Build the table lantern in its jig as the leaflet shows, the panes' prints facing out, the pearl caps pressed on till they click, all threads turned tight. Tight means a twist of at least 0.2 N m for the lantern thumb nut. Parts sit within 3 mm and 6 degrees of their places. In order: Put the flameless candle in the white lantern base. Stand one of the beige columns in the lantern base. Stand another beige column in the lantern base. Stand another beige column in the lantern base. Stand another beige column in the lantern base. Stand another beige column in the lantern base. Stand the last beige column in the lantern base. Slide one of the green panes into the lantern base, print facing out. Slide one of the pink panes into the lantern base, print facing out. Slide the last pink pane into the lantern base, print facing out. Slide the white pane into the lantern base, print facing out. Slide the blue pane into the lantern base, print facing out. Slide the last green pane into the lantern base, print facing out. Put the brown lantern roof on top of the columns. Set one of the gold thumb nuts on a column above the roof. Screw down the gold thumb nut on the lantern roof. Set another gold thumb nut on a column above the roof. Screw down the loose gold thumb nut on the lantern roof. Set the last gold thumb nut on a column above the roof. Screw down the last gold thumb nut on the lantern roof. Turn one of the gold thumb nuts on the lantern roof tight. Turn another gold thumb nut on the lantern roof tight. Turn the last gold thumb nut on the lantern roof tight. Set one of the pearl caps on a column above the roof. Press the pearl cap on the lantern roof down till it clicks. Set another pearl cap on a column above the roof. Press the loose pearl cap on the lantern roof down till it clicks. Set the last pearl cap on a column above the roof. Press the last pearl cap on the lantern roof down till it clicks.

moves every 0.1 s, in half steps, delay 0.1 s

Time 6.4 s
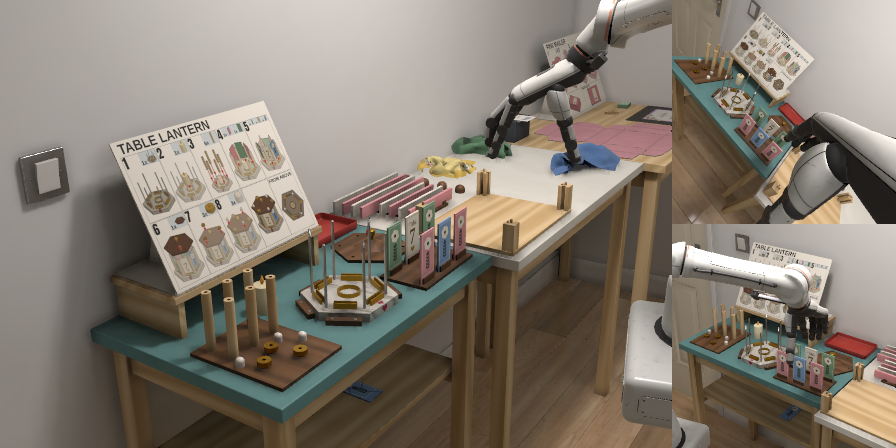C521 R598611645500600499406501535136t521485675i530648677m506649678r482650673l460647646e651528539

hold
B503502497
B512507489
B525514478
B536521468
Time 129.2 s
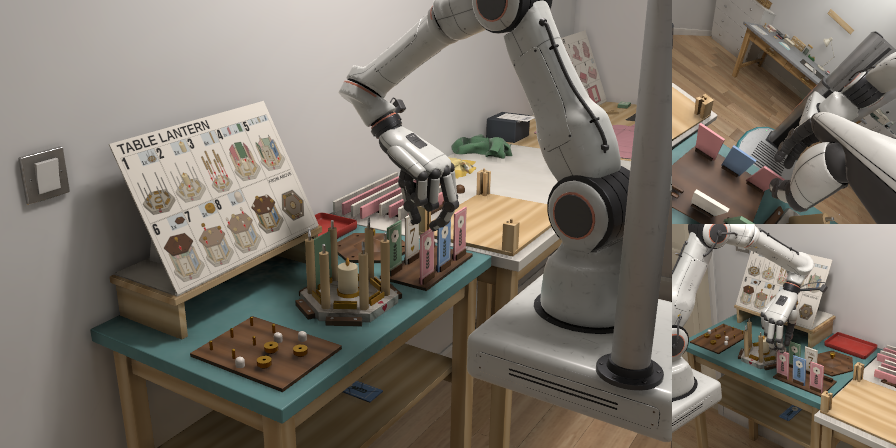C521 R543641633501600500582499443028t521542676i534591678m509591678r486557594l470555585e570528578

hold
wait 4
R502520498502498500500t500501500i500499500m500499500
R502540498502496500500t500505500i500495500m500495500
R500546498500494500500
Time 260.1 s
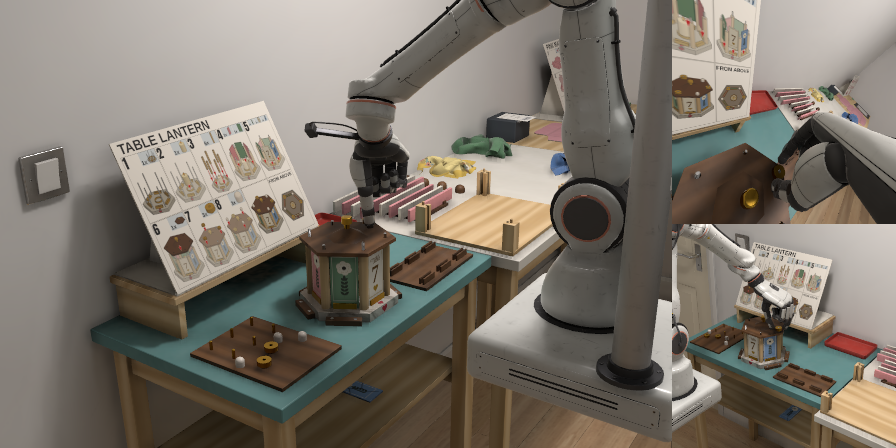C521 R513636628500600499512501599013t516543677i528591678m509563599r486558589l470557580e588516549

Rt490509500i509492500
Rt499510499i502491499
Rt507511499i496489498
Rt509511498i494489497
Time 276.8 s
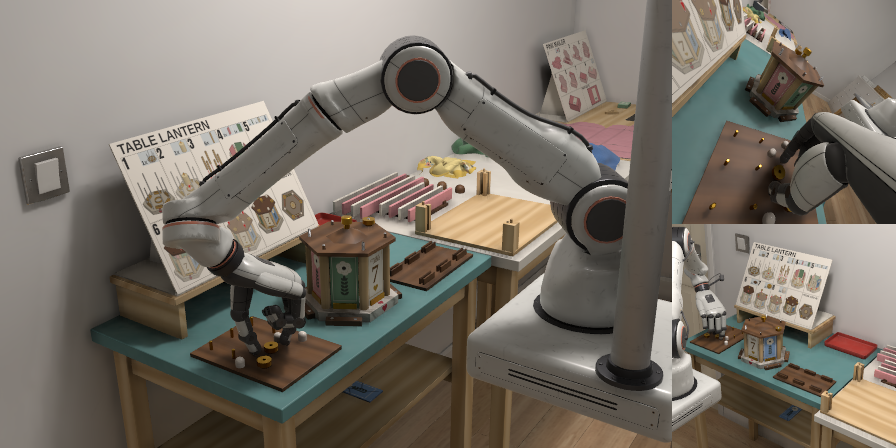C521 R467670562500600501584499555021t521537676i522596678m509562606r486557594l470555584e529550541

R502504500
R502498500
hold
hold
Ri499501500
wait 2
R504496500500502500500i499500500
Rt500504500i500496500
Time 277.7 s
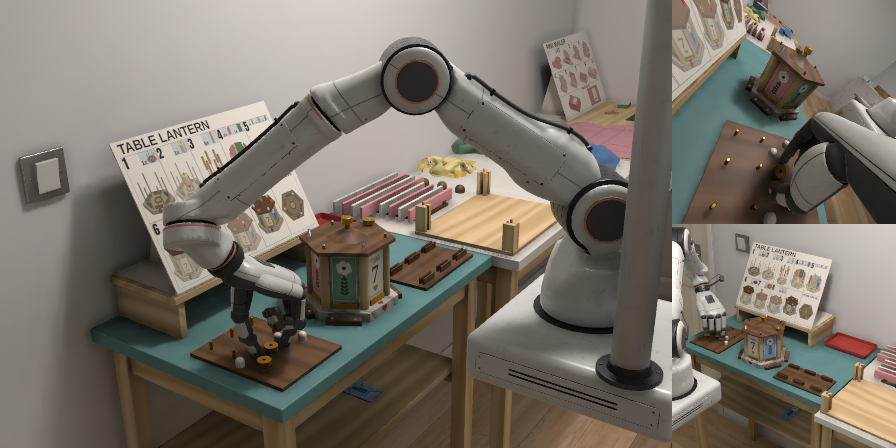C521 R467671562501600501584499554021t521537676i521596678m509562606r486557594l470555584e529550541

R502496500500502500500i500495500
R502498500500504500500t500504500i500495500
Rt500504500i500495500
R502498500500502500500i501495500m499500500
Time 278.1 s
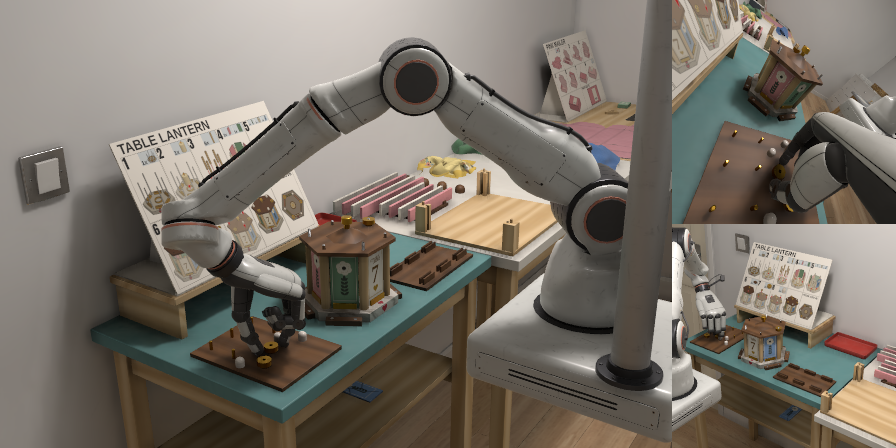C521 R467671562501600501585499552013t521542676i521591678m509562606r486557594l470555584e528551541

R502496500500502500500t500503500i501495500
R502498500500502500500t500503500i501495500
Rt500504500i501495500
Rt500501500i500497499m501500500
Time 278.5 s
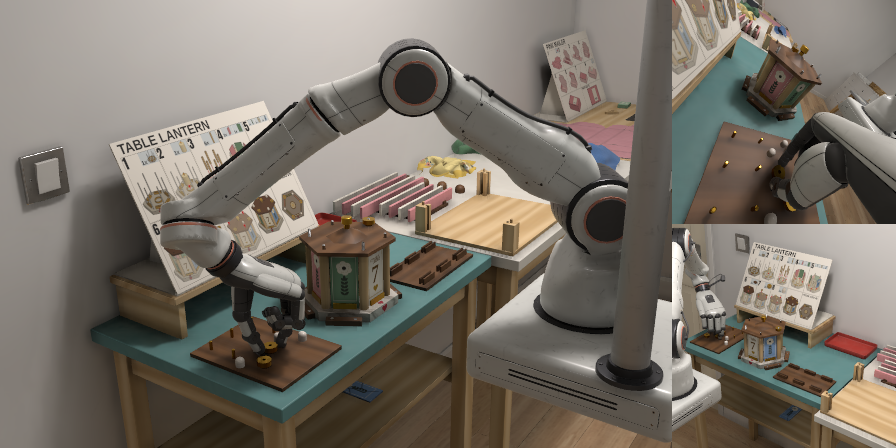C521 R467671562501600501586499551009t522544677i523587679m508562606r486557594l470555584e528551541

Rt500505499i500494498m501500497r500500497l500501498
Rt501509497i501490496m501499495r500500496l501500496
R502494500i501491497r500500496l501501496
R504470502t501511497i501490497m500500495r500500496l501501496
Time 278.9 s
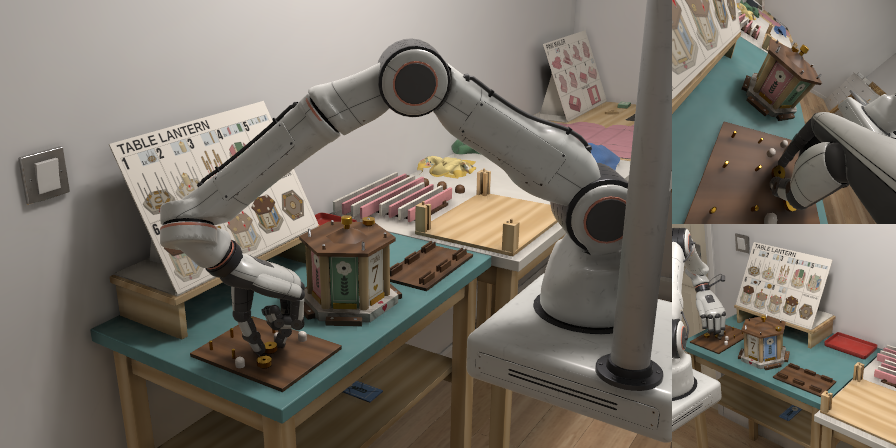C521 R467671562501600501586499551008t522544676i523585678m509561602r486557591l470556581e528551541

R506442504m500500495r500500496l501501496
R513418511r500500496
R527410518m500500496r500501496l500501497
R542414531500500500500m500500496r499501496l500501497
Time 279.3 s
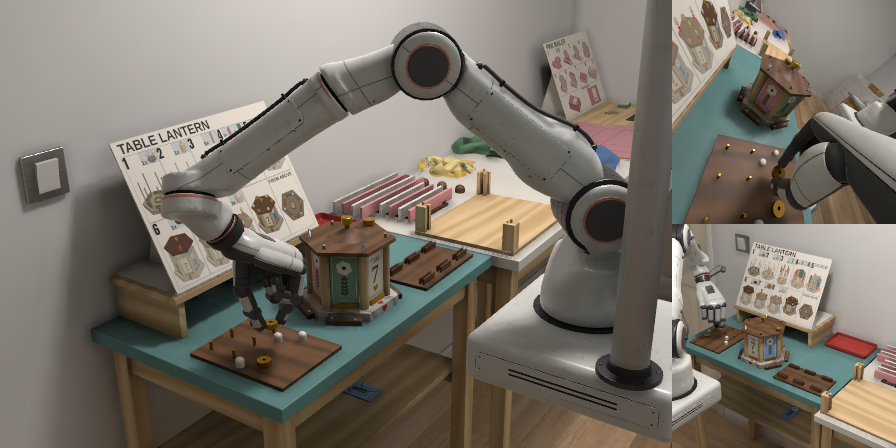C521 R469657563500600501586499551007t522545676i522585678m509561597r486557586l470557577e533545542

R555422544
R567436553500500498500m500500496r499501497l500501497
R572446557500498498500
R576452561m500501497r500502498l500501498
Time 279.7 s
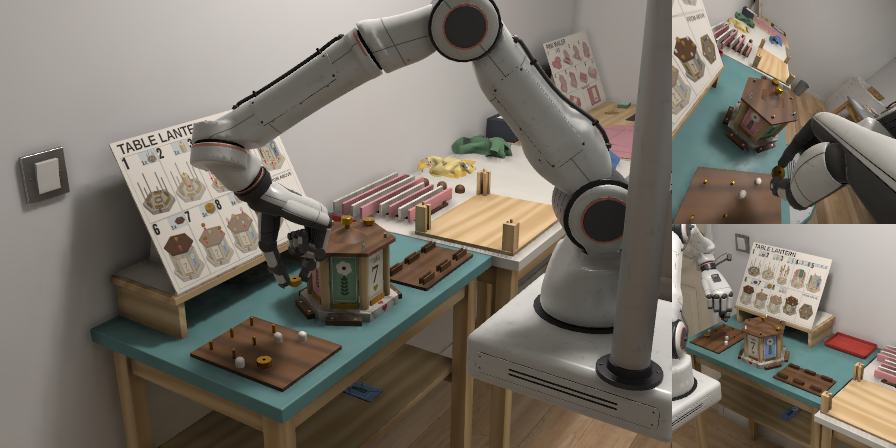C521 R481641573499600500586501552007t522545676i522585678m510562592r486558582l469558573e546533545

R576454561502498498500
R576454561m500502498r500502499
R576454561502498496500
R576462561
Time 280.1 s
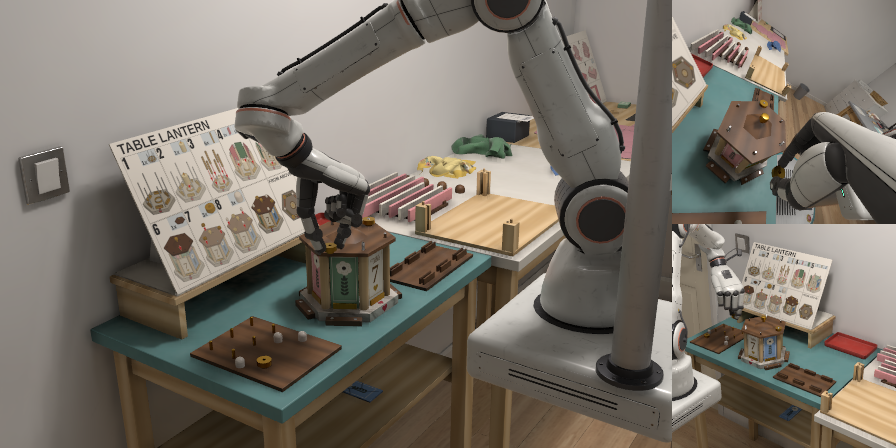C521 R499630588499600500584501554008t522545676i522585678m510564589r486560580l469559572e567522549

R570474557
R549502539
R523528518
R508526507
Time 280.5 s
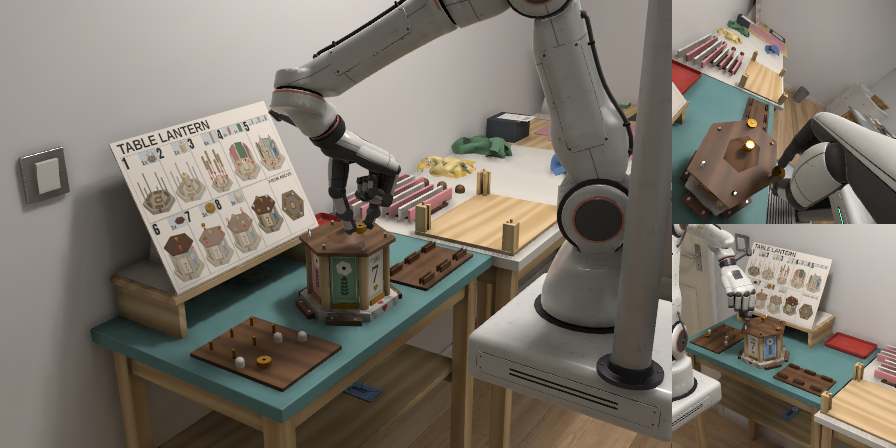C521 R509630596500600500584500554009t522545676i522585678m510564589r486560580l469559572e573519550

R504508502502498498500
hold
R502498500500500500500
hold
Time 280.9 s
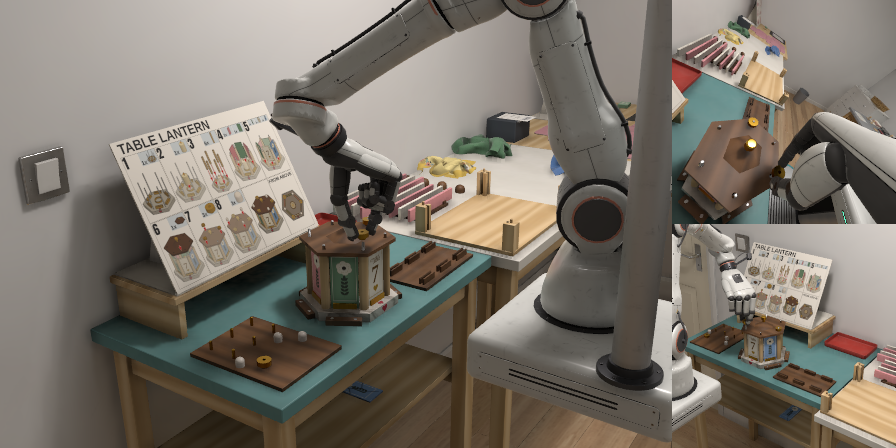C521 R510631596500600500584499554009t522545676i522585678m510564589r486560580l469559572e573519550

hold
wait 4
R504502500
R504506500
R504506500
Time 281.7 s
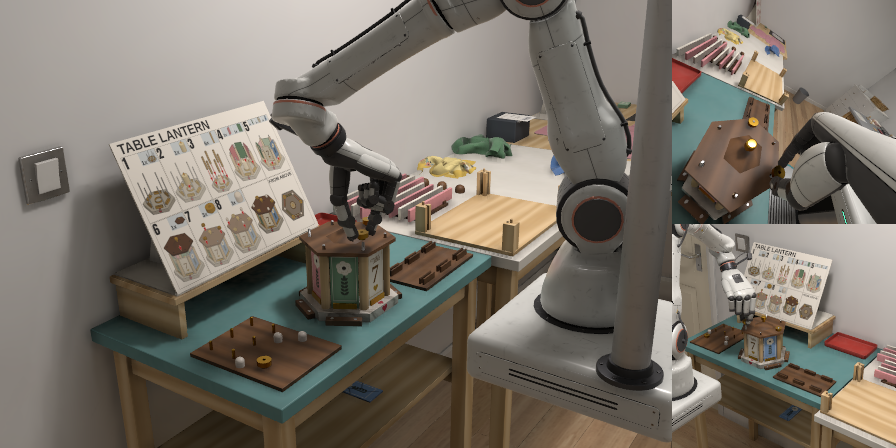C521 R510631596501600500584499554009t522545676i522585678m510564589r486560580l469559572e573519550

R502504500
R502504500
R502506500
R502508500
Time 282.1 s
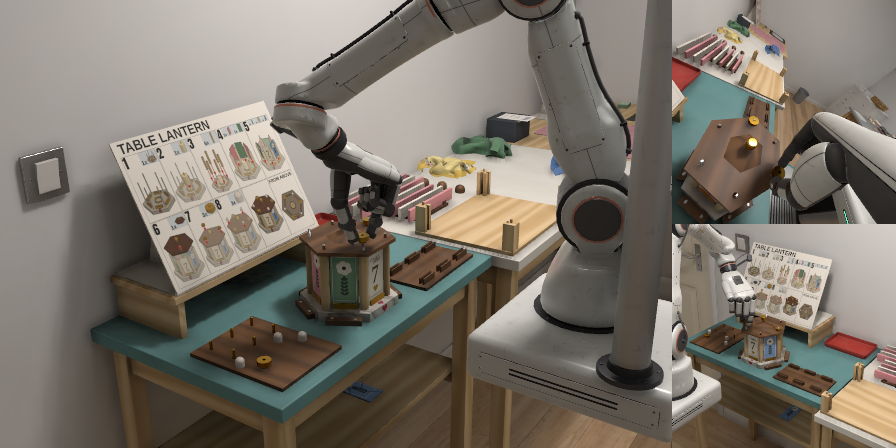C521 R510633596501600500584499554009t522545676i522585678m510564589r486560580l469559572e572520550

R502510500
R502510500
R504510500
hold
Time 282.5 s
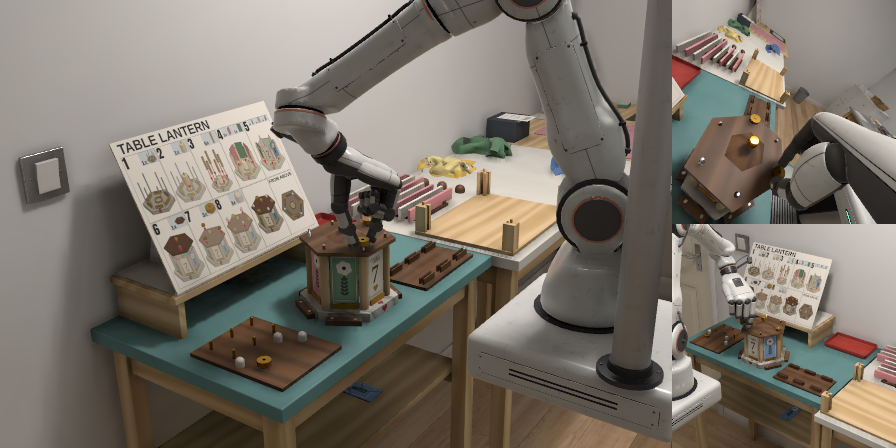C521 R510636597501600500584499554008t522545676i522585678m510564589r486560580l469559572e571520550

R502500500
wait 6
Rt501507498i501493498m500500501r500500501l500500501
Rt500497500i500503500m500500503r500499503l500499502
Rt499495500i501505500m500499504r500499503l501499503
Rt493497500i506503500m500499504r500499503l501499503
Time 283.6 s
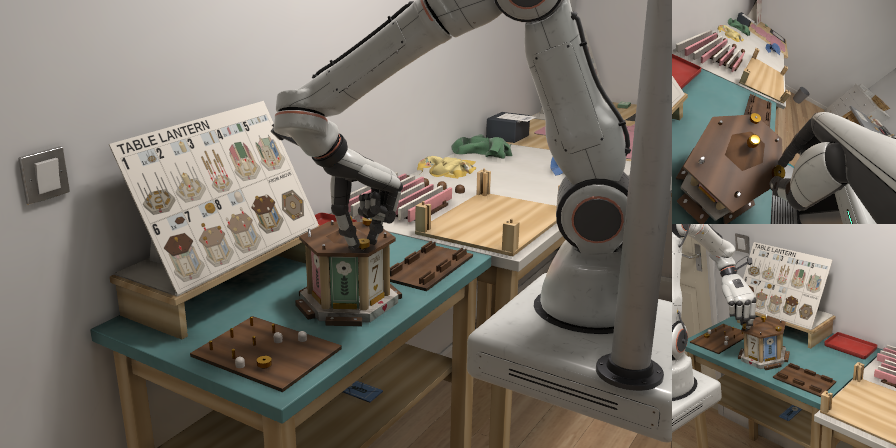C521 R510636597500600500584499554009t522544676i522586678m510564590r486560581l469559573e571520550

Rt487501500i512499500m500500503r500500503
Rt484507500i515493500m500500503l500500502
Rt488509500i511492500r500500502
Rt496509500i504491499m500500502r500499502l501500502
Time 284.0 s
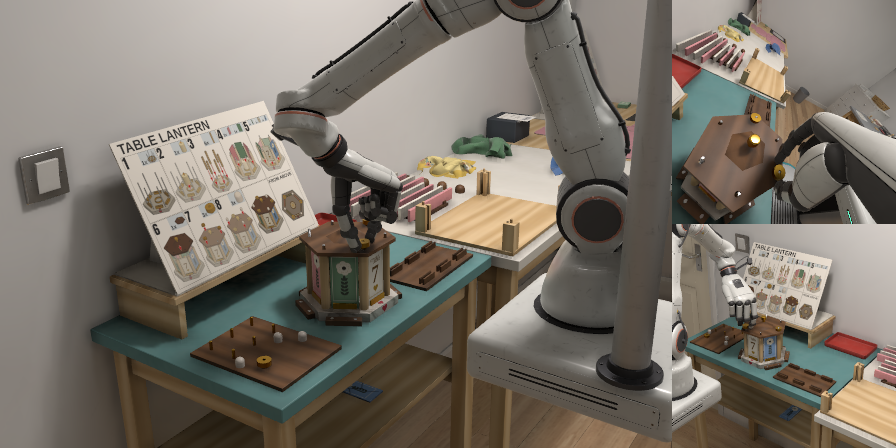C521 R510636596501600500584499554010t509543676i535587678m510563595r486559585l469558576e571520550

Rt505510499i497490498
Rt509511499i494489497m500500501
Rt510506500i495492498m500500501r500500501
Ri495493498
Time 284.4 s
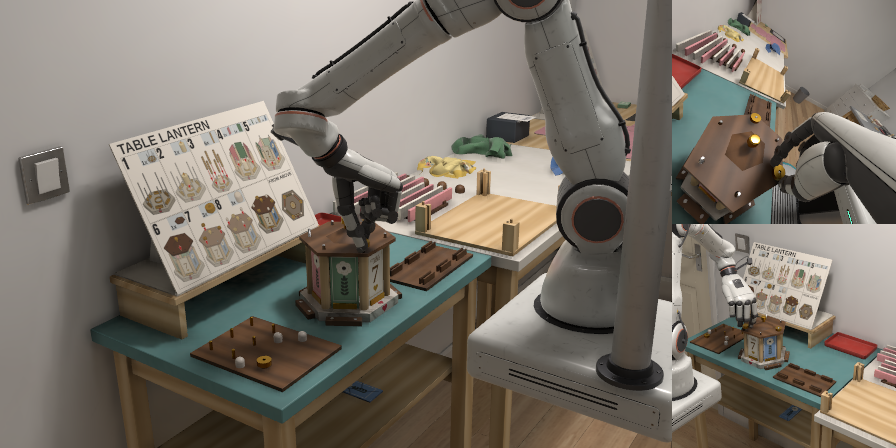C521 R510636597501600500584499554000t506552676i538578678m510563597r486558587l470558578e571520550

Rt510505499i495493497m500500501r500500501l500500501
Rt511506498i495493496
Rt512506497i494493496
Rt512507497i493493496
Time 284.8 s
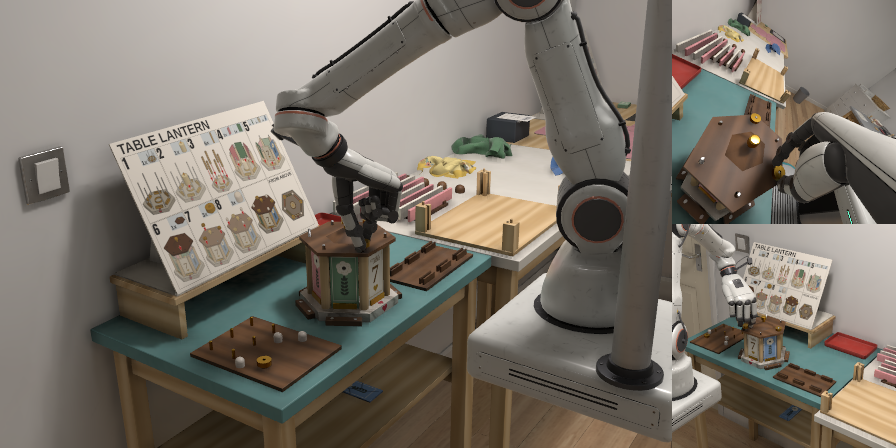C521 R510636597501600500584499554002t509549677i534581678m510563598r486558588l469558579e571520550

Rt513508497i493492496
Rt512510497i494490497m500500501
Rt511511497r500500501
Rt505500500i498500500
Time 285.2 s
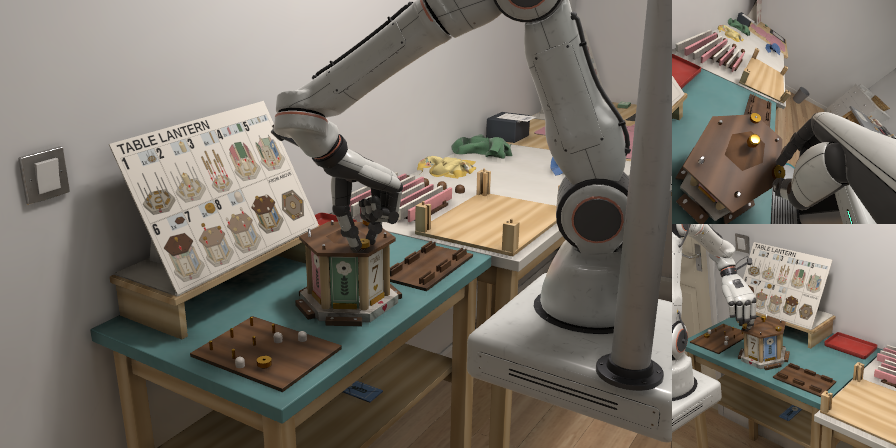C521 R510636596501600500584499554009t518545676i524586678m510563598r486558588l469558579e571520550

Rt502497500i499503500
Rt501496500i500504500
Rt497498499i503502499
Rt490501500i510499500
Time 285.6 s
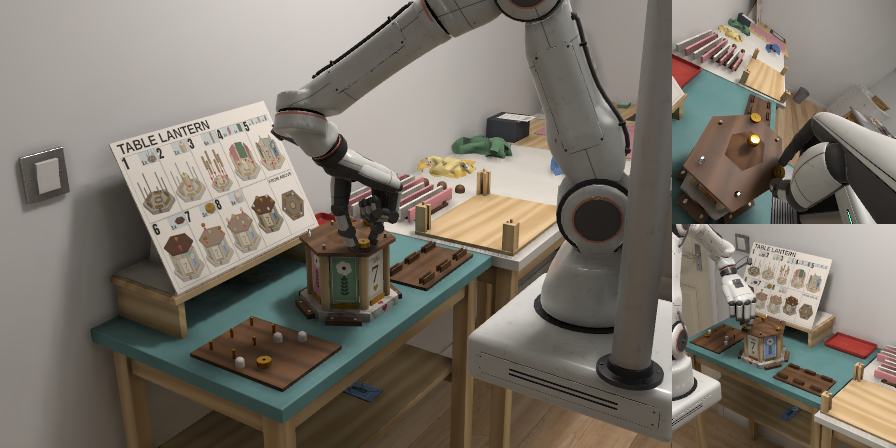C521 R510636597501600500584499554014t521541677i522589678m510563599r486558589l469558579e571520550

Rt485506500i515495500
Rt485508500i514492500
Rt493509499i507492499
Rt501510499i499491498
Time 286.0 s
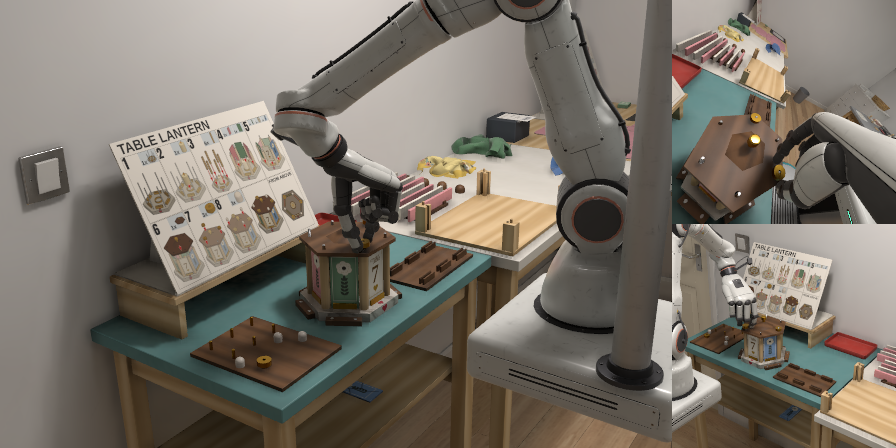C521 R510636597501600500584499554005t504547676i539583678m510563599r486558589l469558579e571520550

Rt508511499i494489497
Rt509510499i494489497
Rt510506500i495492498
Rt510506499i495493497
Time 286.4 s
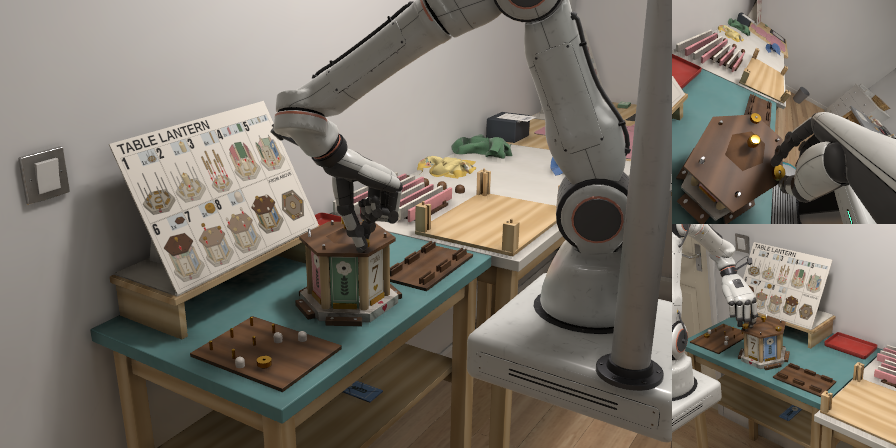C521 R510636597500600500584499554000t505552676i537579678m510563599r486558589l469558579e571520550

Rt511506499i494493497
Rt512507498i494493496
Rt512507497i494492496
Rt512508497i494491496
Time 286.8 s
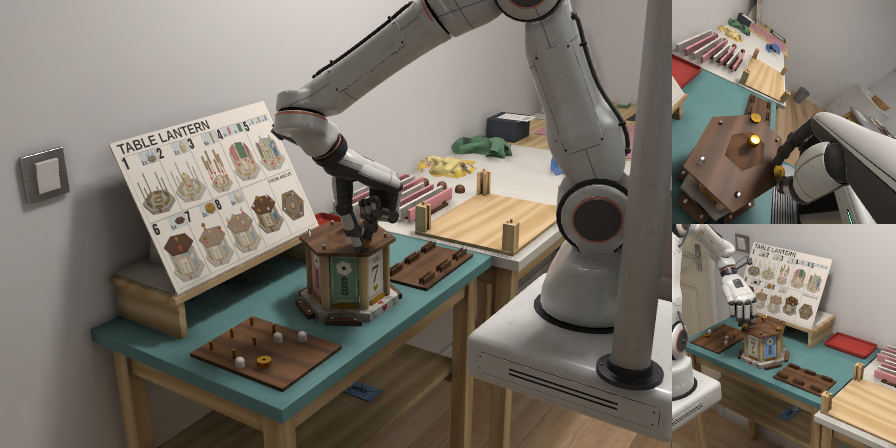C521 R510636596501600500584499554004t512548677i532583678m510563599r486558589l469558579e571520550

Rt511510497i494490497
Rt509511497i495490497
Rt508511497
Rt502498499i498502499
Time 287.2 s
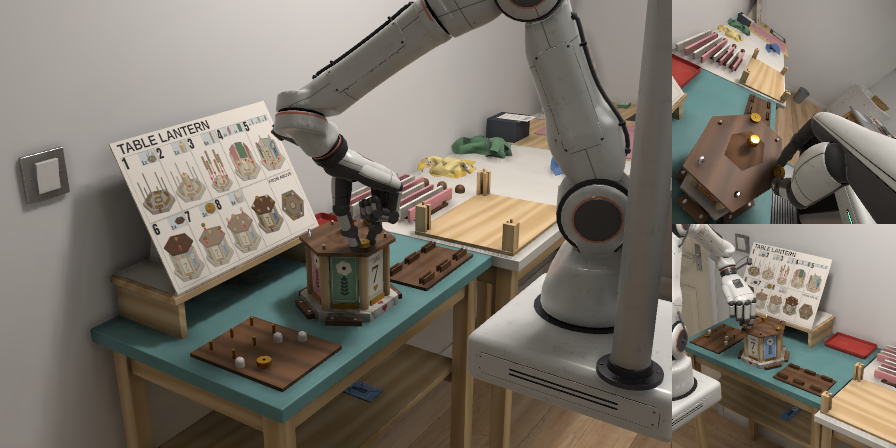C521 R510636596501600500584499554008t519545677i524585679m510563599r486558589l469558579e571520550

Rt501495500i500505500
Rt499496500i502504500
Rt492499500i507501500
Rt486503500i513497500
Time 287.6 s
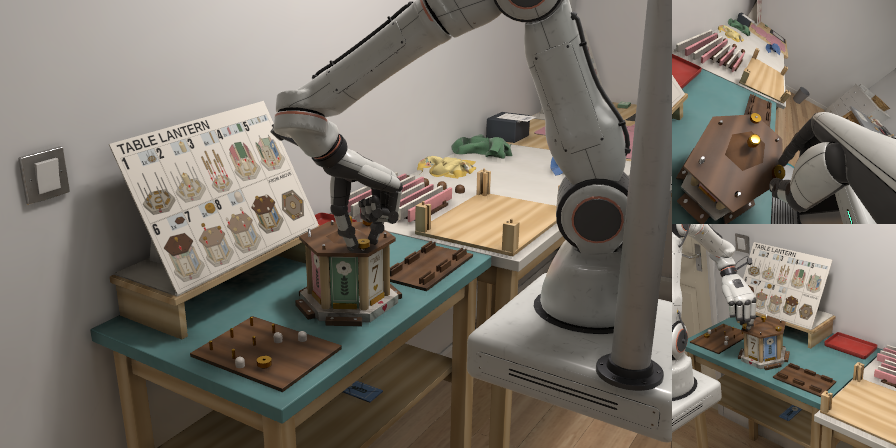C521 R510636597501600500584499554014t521541677i524589678m510563599r486558589l469558579e571520550

Rt484508500i515493500
Rt490509500i510492500
Rt498509499i502491499
Rt506510499i496490498
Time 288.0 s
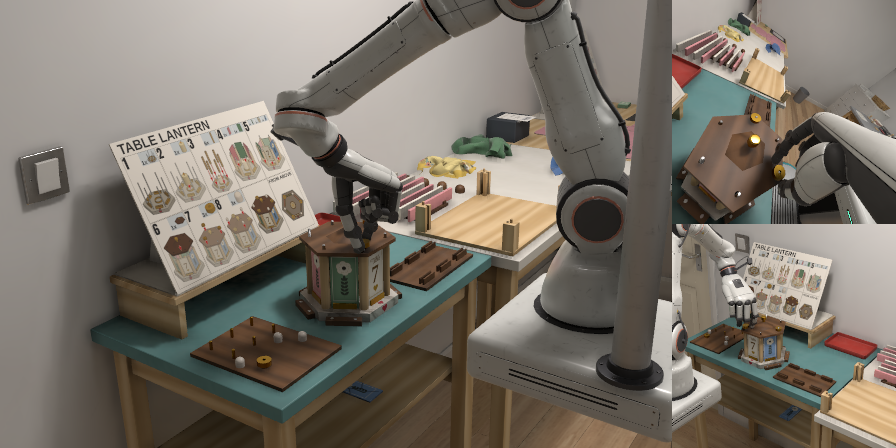C521 R510636597501600500584499554004t504548677i539583678m510563599r486558589l469558579e571520550

Rt509511499i494489497
Rt509506500i495492498
Rt509506499i495493497
Rt510505499i495493497
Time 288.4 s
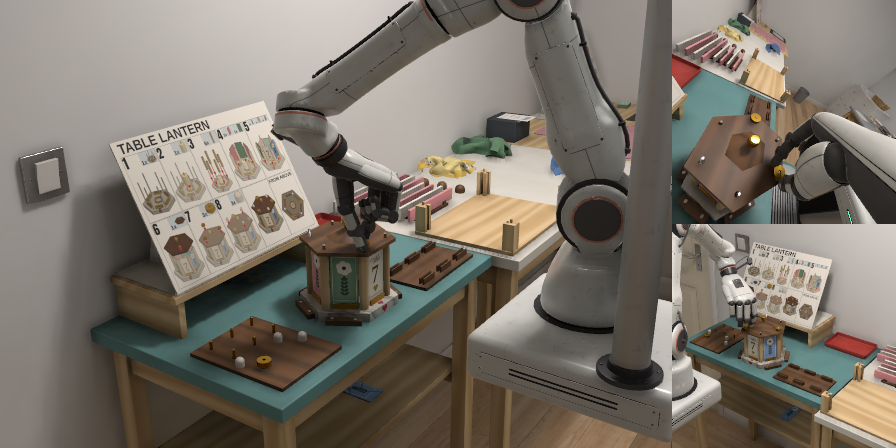C521 R510636597501600500584499554000t506552677i536579679m510563599r486558589l469558579e571520550

Rt511505498i494493496
Rt513506498i494493497
Rt513507497i493492496
Rt513509497i494491496
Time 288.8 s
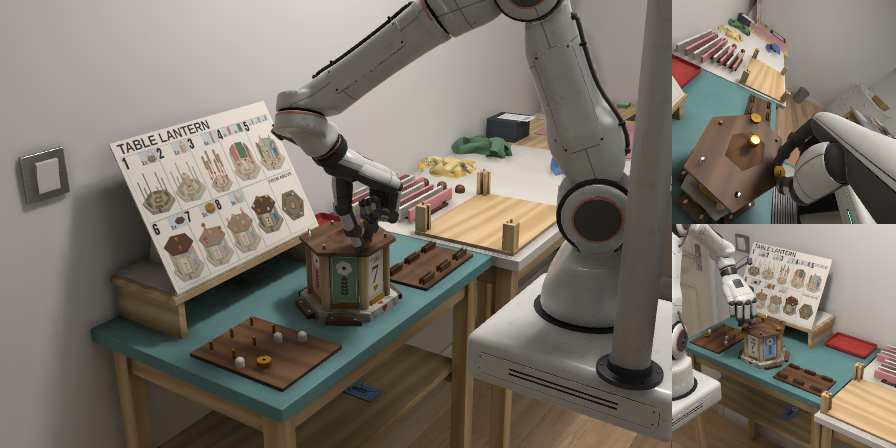C521 R510636597501600500584499554005t511547677i531583679m510563599r486558589l469558579e571520550

Rt512510497i495490496
Rt510512497i497489497
Rt504500500i497501500
Rt502497500i499503500
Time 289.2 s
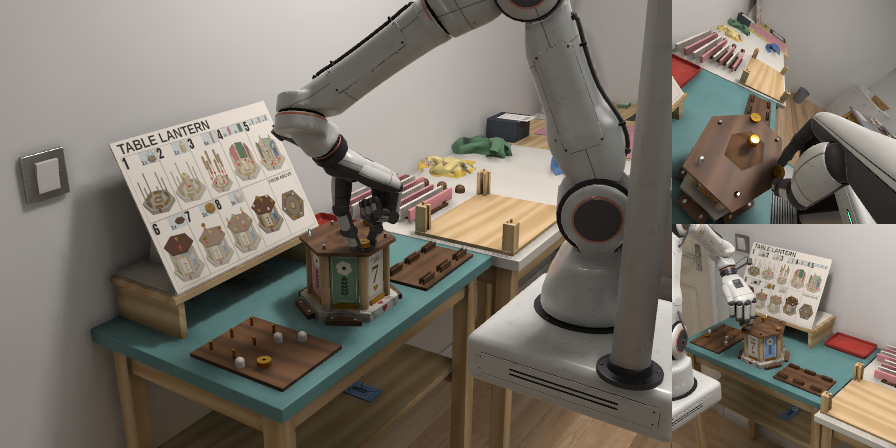C521 R510636596501600500584499554009t520544677i523586679m510563599r486558589l469558579e571520550

Rt500496499i500504499
Rt496498499i505502499
Rt489501500i511498500
Rt484506500i515494500
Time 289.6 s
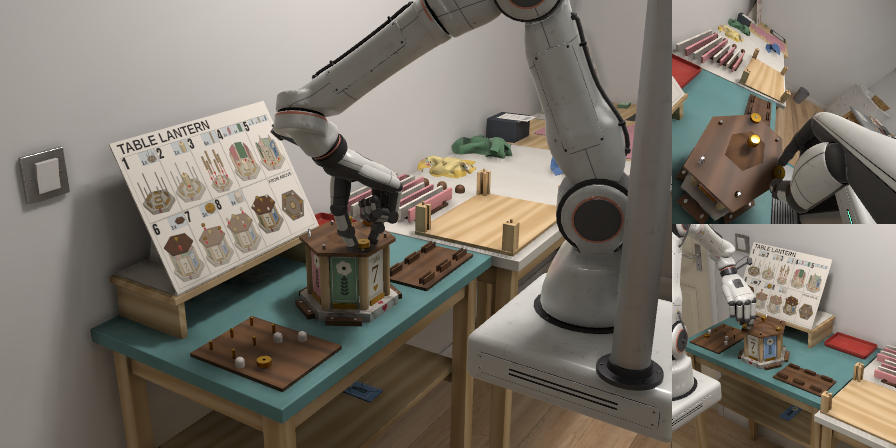C521 R510636597501600500584499554014t518541676i525589678m510563599r486558589l469558579e571520550

Rt486509500i513492500
Rt494509500i505492500
Rt503510499i498491498
Rt509511499i494489497
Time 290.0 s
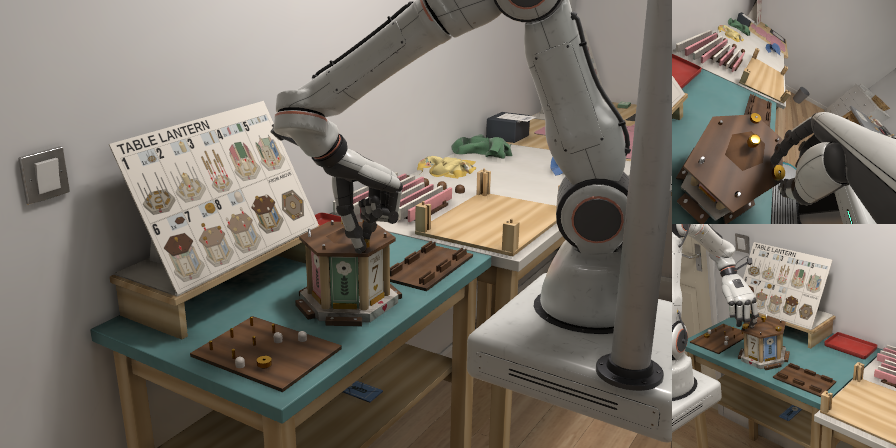C521 R510636597501600500584499554002t503549676i540582678m510563599r486558589l469558579e571520550

Rt511507500
Rt510506500i495492498
Rt510506499
Rt510506498i494492496
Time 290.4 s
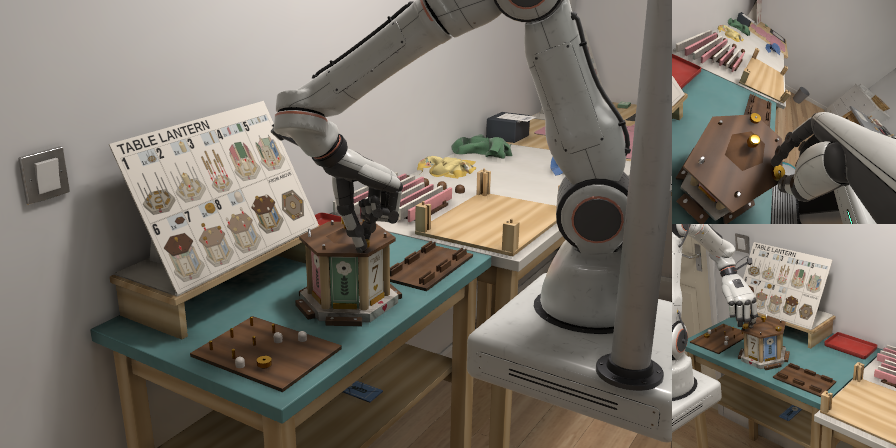C521 R510636596501600500584499554000t508551677i536580679m510563599r486558589l469558579e571520550

Rt511507498i493492496
Rt512507497i493492496
Rt512508497i494491496
Rt511510497i495490496
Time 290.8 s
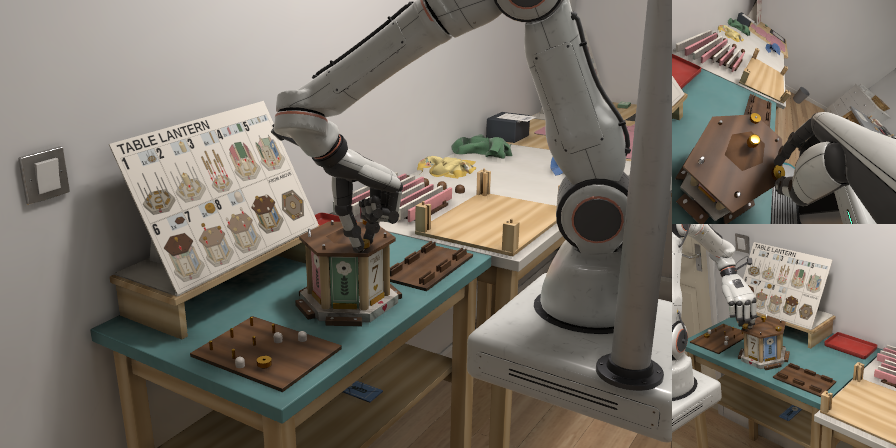C521 R510636597501600500584499554005t513547677i530584679m510563599r486558589l469558579e571520550

Rt510511497i496490497
Rt504500500i496500500
Rt502497500i498503500
Rt502495499i500504499
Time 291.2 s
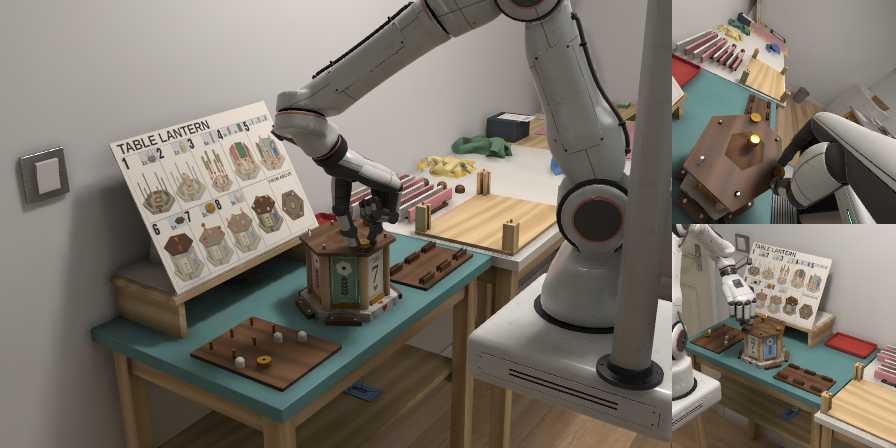C521 R510636596501600500584499554008t520545677i522586679m510563599r486558589l469558579e571520550

Rt498497499i503503499
Rt491500500i509501500
Rt485505500i514496500
Rt485508500i514492500
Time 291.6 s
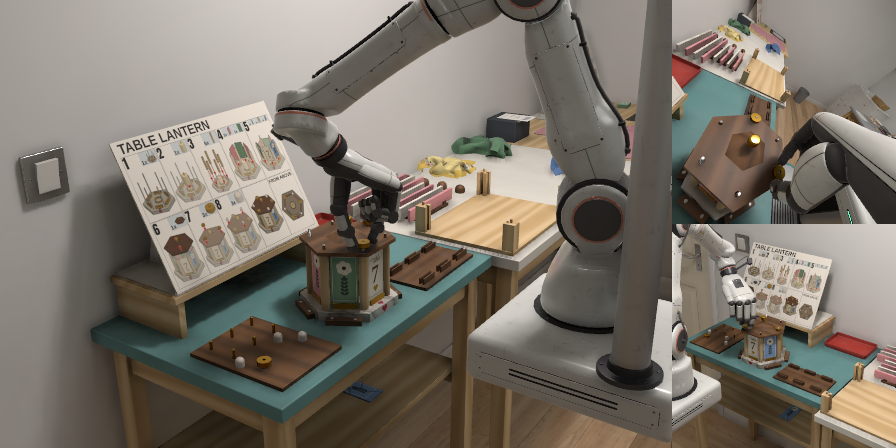C521 R510636597501600500584499554014t515541676i529589678m510563599r486558589l469558579e571520550

Rt491509500i508492500
Rt500509500i501491499
Rt507511499i495489498
Rt509510499i494489497
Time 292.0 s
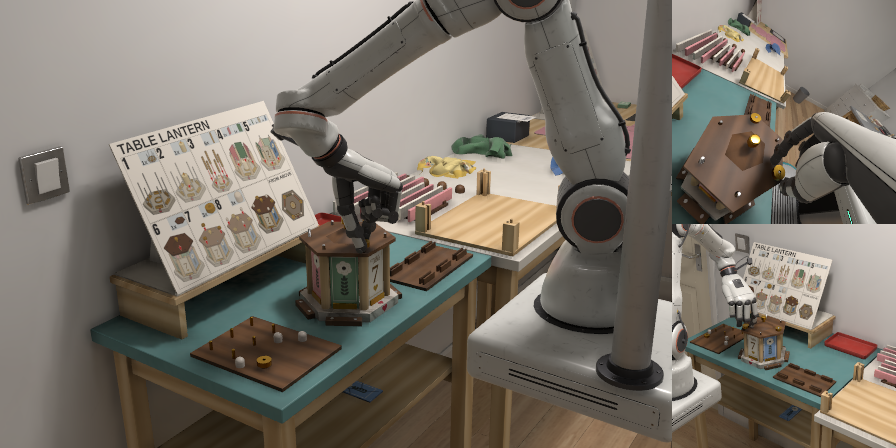C521 R510636597501600500584499554000t504551676i539580678m510563599r486558589l469558579e571520550

Rt509506500i495493498
Rt510505499
Rt511505499i495494497
Rt512506498i494494496
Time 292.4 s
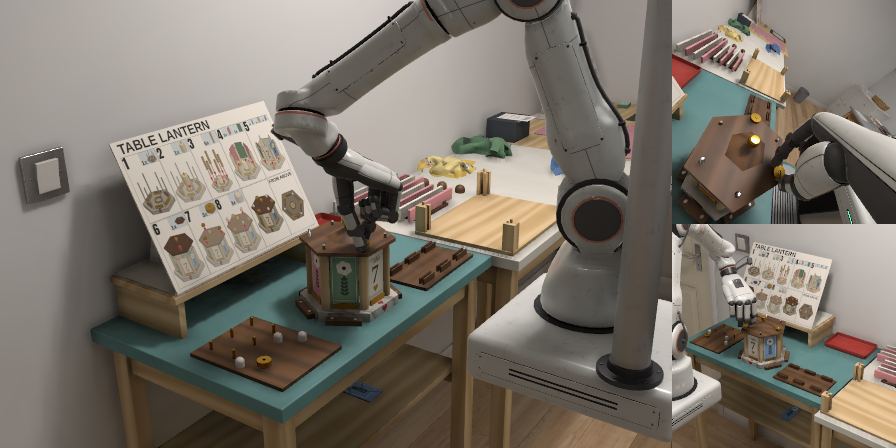C521 R510636597501600500584499554000t507551677i536579679m510563599r486558589l469558579e571520550

Rt512506498i493493496
Rt513508497i493492496
Rt513509497i494491497
Ri495490497
